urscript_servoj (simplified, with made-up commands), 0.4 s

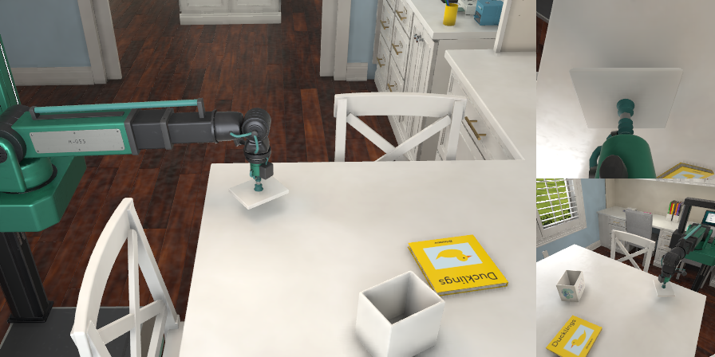R joints 5 94 66 92 0 -94 38, 683 -51 67, 0 0 -100, 67 74 0, 0. Torso joints 603. Camera 729 -1252 911, -1 83 -56, 100 0 -2
servoj([0.0799, 1.6463, 0.066, 0.092, 0.0010, -1.6470, 0.6570])
rq_move(255)
set_torso([0.603])

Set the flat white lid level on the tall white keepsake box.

servoj([0.0984, 1.6523, 0.071, 0.097, -0.0015, -1.6518, 0.6380])
